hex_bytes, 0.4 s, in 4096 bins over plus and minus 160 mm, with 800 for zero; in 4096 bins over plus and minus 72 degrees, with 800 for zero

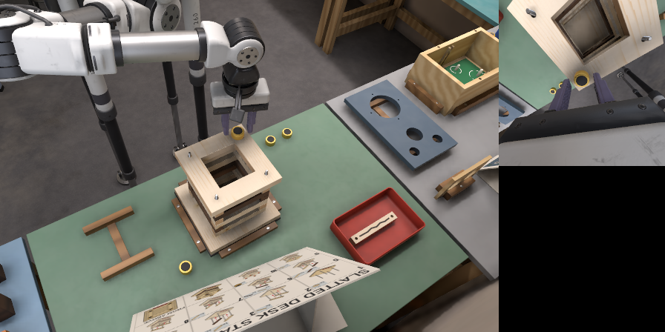R 13 624 523, 0 100 0, -98 0 -18, 42. Base. Camera 841, 5 83 56, 100 -6 0

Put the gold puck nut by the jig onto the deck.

A3697A6E57FD7FE90A9D8800800800
